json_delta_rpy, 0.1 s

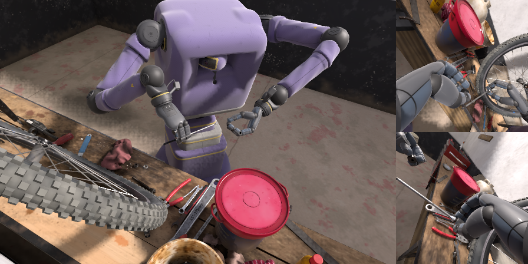R 492 -250 195, 14 4 -99, 94 31 15, 10, tips 17 27 106, 26 52 106, 7 52 106. L 487 -64 204, -24 -97 -6, -77 16 62, 8, tips 16 -26 106, 26 -49 107, 7 -49 107. Camera 1004 -402 757, -65 27 -71, 32 94 7

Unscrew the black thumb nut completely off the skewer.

{"right": {"position": {"x": 2.3, "y": 1.5, "z": -4.6}, "rotation": {"roll": -0.6, "pitch": 0.6, "yaw": 3.6}, "grip": 0.00}, "left": {"position": {"x": 2.7, "y": -1.5, "z": -1.7}, "rotation": {"roll": 0.6, "pitch": -2.1, "yaw": -2.7}, "grip": 0.00}}
